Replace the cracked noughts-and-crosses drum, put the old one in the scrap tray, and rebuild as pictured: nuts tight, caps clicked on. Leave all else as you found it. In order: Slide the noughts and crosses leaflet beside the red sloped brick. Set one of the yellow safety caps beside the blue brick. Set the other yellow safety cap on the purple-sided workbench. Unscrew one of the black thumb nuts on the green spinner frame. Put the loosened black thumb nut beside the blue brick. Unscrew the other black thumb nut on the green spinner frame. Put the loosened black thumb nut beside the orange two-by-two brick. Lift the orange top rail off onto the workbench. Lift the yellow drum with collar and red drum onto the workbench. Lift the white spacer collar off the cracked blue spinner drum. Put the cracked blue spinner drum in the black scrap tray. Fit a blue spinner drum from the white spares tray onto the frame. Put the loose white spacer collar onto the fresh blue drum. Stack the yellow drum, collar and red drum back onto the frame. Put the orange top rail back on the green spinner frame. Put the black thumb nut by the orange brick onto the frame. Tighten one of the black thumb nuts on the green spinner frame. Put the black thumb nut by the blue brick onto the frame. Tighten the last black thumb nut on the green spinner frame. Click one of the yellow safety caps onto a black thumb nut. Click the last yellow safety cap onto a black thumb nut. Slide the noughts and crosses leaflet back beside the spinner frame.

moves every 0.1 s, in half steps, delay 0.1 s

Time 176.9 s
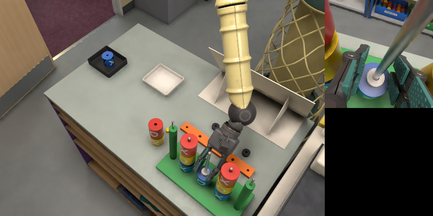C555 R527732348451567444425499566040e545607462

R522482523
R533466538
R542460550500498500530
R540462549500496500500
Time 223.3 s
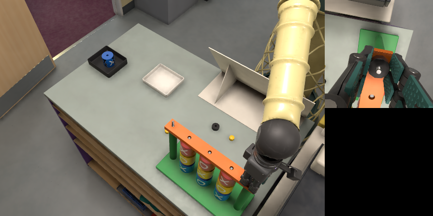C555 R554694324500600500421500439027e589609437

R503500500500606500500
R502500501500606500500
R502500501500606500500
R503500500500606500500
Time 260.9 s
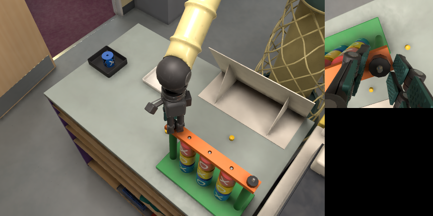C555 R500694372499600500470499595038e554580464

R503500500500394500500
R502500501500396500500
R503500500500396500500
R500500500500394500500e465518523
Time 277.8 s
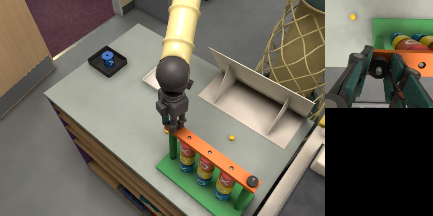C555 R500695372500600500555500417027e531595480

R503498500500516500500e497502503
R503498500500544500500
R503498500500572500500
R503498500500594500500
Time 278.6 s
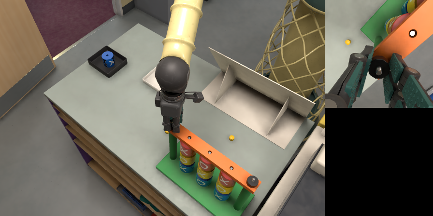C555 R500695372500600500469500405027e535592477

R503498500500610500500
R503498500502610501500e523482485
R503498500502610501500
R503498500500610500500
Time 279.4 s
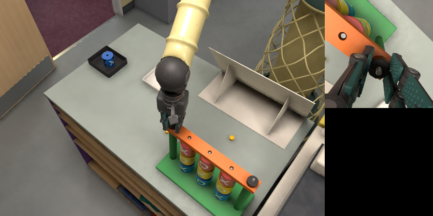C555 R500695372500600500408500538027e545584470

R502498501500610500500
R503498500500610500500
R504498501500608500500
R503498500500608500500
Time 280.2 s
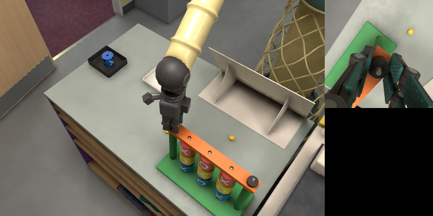C555 R500695372499600500539500592026e558580460

R503498500500554500500
R503498500500552500500
R503498500500544500500
R503498500500532500500
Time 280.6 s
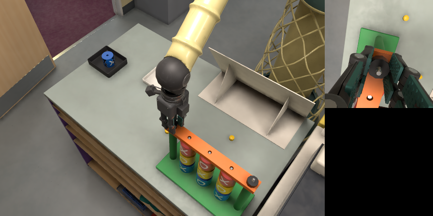C555 R500695372499600500572500569026e562580458

R502498501500494500500
hold
hold
hold
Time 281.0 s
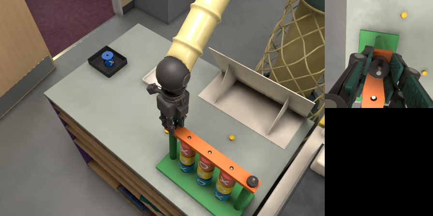C555 R500695372499600500576501565026e562580458

hold
R503498500500496500515
hold
hold
R500500500
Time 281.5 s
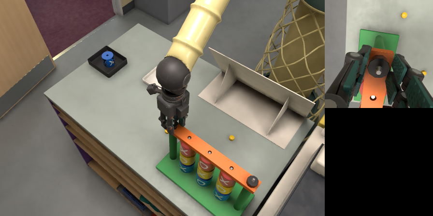C555 R500695372499600500575501566042e562580458

hold
hold
hold
hold
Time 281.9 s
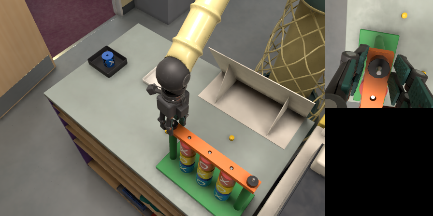C555 R500695372499600500575501566041e562580458

R502496501
R502482501500502500500
R500464500500504500500
R499448502
R495446509500498500496
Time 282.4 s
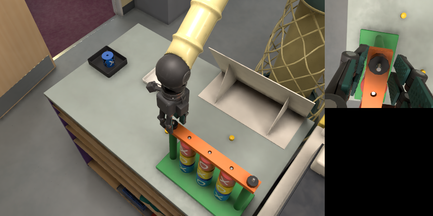C555 R500691372499600500576501565042e563578458

R482468524500492500500
R467498543501486498500
R453534560501480498500
R447558570500474500500
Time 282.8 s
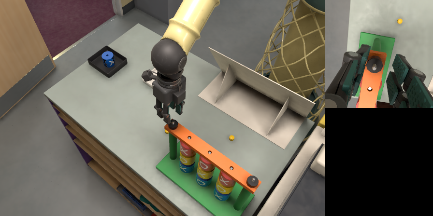C555 R496684377500600500572500569037e561572463

R461584569500470500500
R477600562500468500500e451530524
R495614550500468500500e456542515
R505616541500468500500e466548506
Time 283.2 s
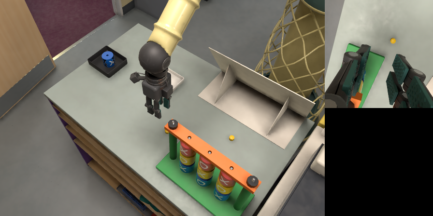C555 R488702392500600500555500583037e550576469

R516618534500470500500e476554498
R521620531499472502500e477558496
R525614526499472502500e479560493
R522602524500474500500e485556493
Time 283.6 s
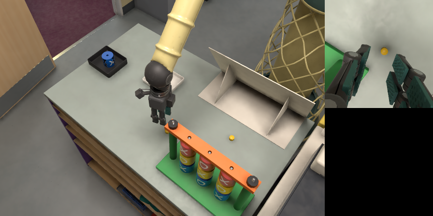C555 R490728400500600500535500594037e544588469

R517576517500482500500e489546494
R512548510499490502500e493530496
R508520506
R503504503500498500500
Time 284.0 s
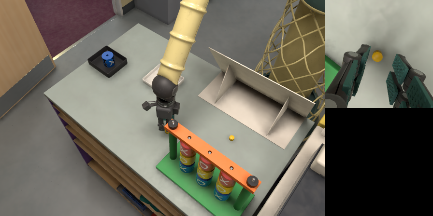C555 R494745403500600500521500598037e541598468

hold
hold
R500510497
R499520494
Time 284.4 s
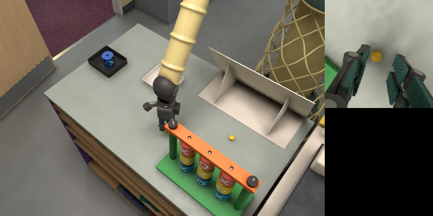C555 R494746404500600500520500598037e541599468

R499534494
R499540494
R501538498
R500526500
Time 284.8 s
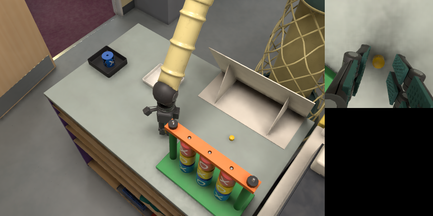C555 R494753403500600500520500598037e541605467

R500512500
hold
hold
R502498501499500502462
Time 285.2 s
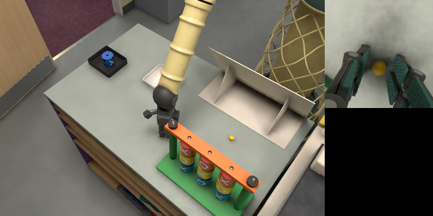C555 R494756402500600500520500598037e541609466

hold
hold
hold
R501500498
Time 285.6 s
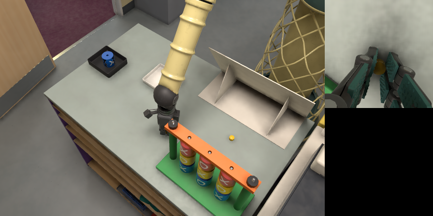C555 R494756403499600500520500598015e541608466

hold
hold
R500482500
R500462500501498498500
R496430492501486498500
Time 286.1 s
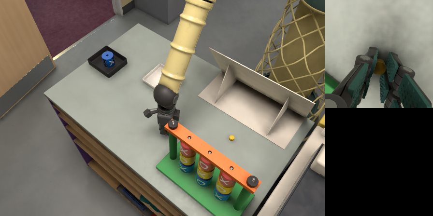C555 R494754402499600499520501598015e541607466

R494406485500472500500
R489386475500458500500
R486382470501450498500e490442531
R484382466502446501500e487450531
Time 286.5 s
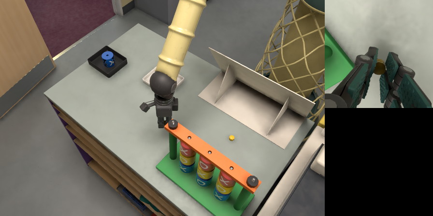C555 R492733399500600499496501600015e541594470

R484382466500442500500e489454529
R489382463501442498500e496460523
R496384458500444500500e500466516
R507390448500446500500e508472506
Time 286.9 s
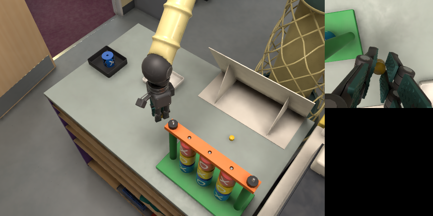C555 R489708391500600500454500589015e539584476

R520398441500450500500e514480493
R538422438500460500500e522486482
R550448440500472500500e529494475
R548474451500486500500e526500475
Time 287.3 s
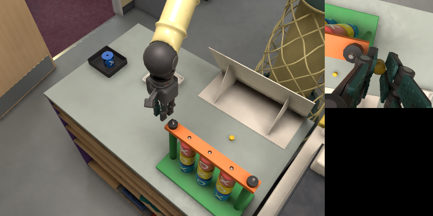C555 R494688378500600500427500569015e542578476

R537490468500496500500e518502481
R517500486
R505500497
hold
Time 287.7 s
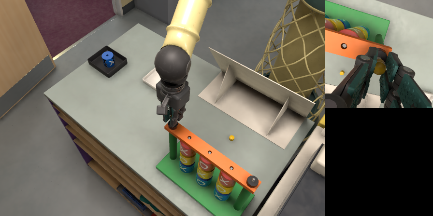C555 R500686372500600500425500566015e546579471

hold
R501508498
R501516498
R501518498
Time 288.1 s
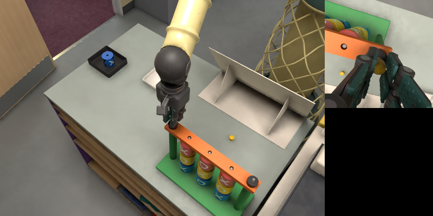C555 R500687372500600500425500566015e546579471

R498514499
R500512500
R502512501
R502510501
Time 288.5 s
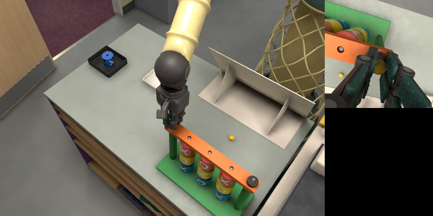C555 R500690372500600500425500566015e546581470

R502512501
hold
hold
R502506501
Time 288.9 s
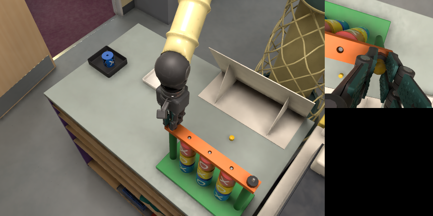C555 R500691372500600499425500566015e546581470

R502502501
R502500501
hold
hold
R503500500502498501518
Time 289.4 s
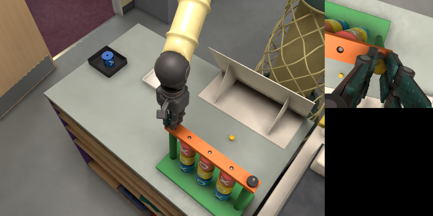C555 R500691372500600499425500566015e546581470

hold
R500500500500500500500
hold
hold
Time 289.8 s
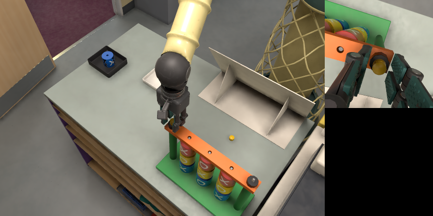C555 R500691372500600500424500566033e546581470

hold
hold
R503482500
R504462501500500500504
R512448505
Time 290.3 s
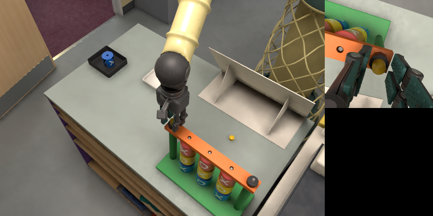C555 R500690372500600500424500566033e546581470

R525448510
R546466517
R562492523
R575530528e515464510
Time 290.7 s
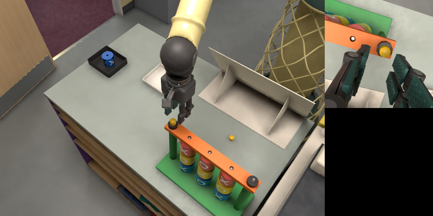C555 R505680374500600499425500566037e548571474

R581560531e514478501
R581584531e515494489
R576592527e515506482
R572598529e516516474
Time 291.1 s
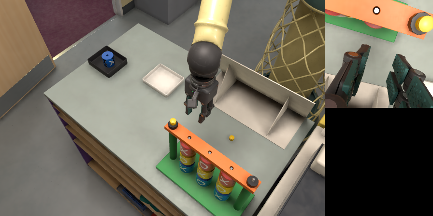C555 R522692380500600500425500566037e552565474

R569600529e519522471
R571602527e521530465
R569602526e522534464
R569600526e525536461
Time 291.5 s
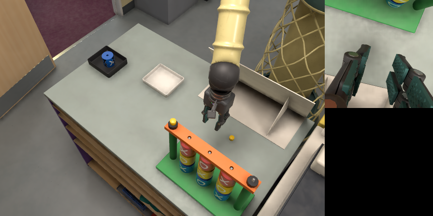C555 R537714386500600500425500566037e556570467

R568602528e527542458
R565598525e530546457
R560588524e530544460
R544566519e524534471
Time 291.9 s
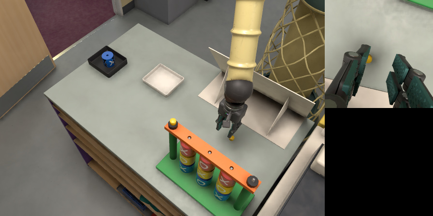C555 R552736391500600500425500566037e562579458

R529540511e515522482
R513518506
hold
hold
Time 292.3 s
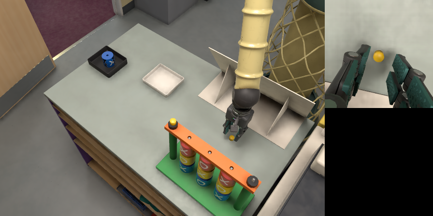C555 R559746394500600500425500566037e566584453

hold
R500510500
R498522499
R498534499
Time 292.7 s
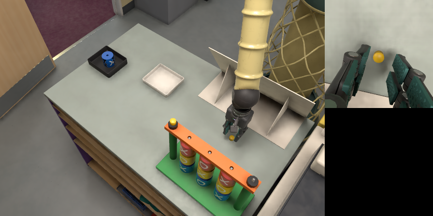C555 R559747394500600500425500566037e566585453

R500540497
R501536498
R501526498
R500512500
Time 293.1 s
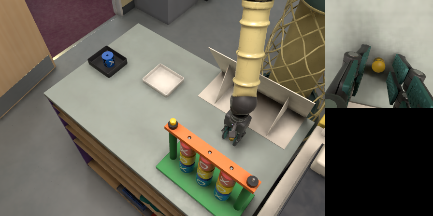C555 R559755393500600500425500566037e566592451

R502504501
hold
R500500500500500500462
R500500500
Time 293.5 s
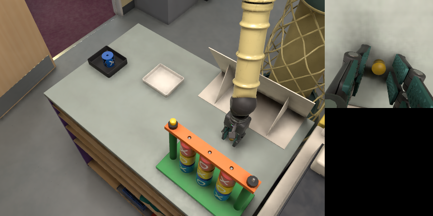C555 R559756393500600500424500566037e566594450

hold
hold
hold
hold
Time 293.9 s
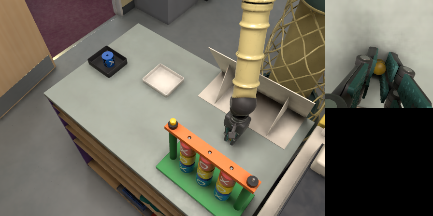C555 R559756393500600500425500566015e566594450

R500484500
R501466498
R501442486
R500424469
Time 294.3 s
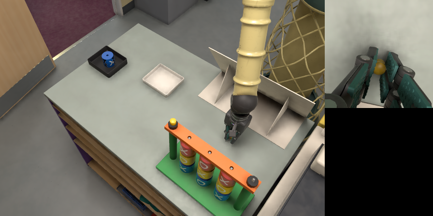C555 R559752393500600500425500566015e566591451

R497412451e499456517
R497406438e501462514
R498406431e508466509
R499406429e509474505
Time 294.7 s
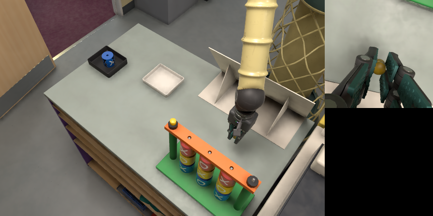C555 R558732382500600500425500566015e567581454

R499410426e512480502
R497410425e514486499
R499410426e515490497
R497410425e515496494
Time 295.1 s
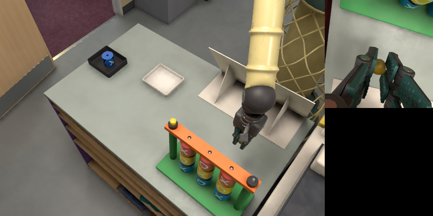C555 R557713366500600500424500566015e569576455

R495412421e519504487
R496420417e522518479
R499428411e524536471
R497440407e529558462
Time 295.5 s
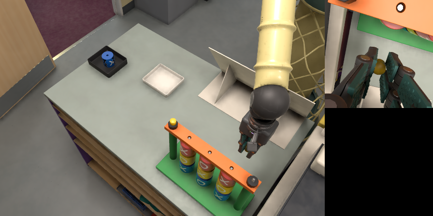C555 R556694348500600500424500566015e573577452

R496460408e533578457
R498478415499500502500e535596454
R499492429
R500502450
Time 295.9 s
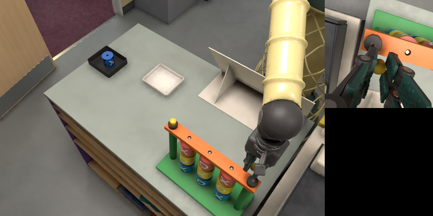C555 R555685329500600501424500566015e580593443

R499508473
hold
hold
R500500500
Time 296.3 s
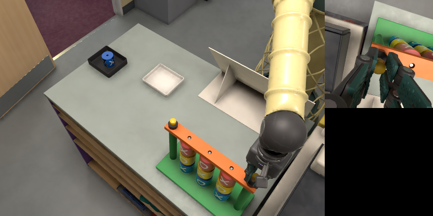C555 R555686324500600500424500565015e584607439

hold
hold
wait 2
R499498502
hold
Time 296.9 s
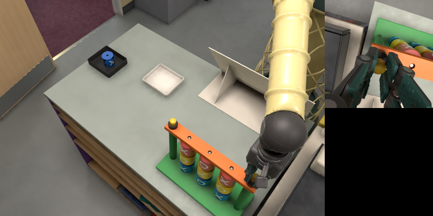C555 R555686324499600500424500565015e584607439

hold
R502500501
R502506501
R502512501
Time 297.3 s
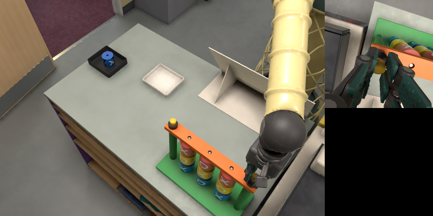C555 R554686324499600500424500566015e584606439

R502516501
R500514500
R500514500
R500514500
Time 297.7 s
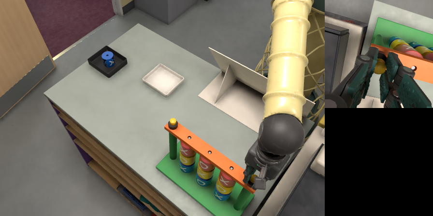C555 R554689324499600500424500566015e584608438

R500512500
R500512500
hold
hold
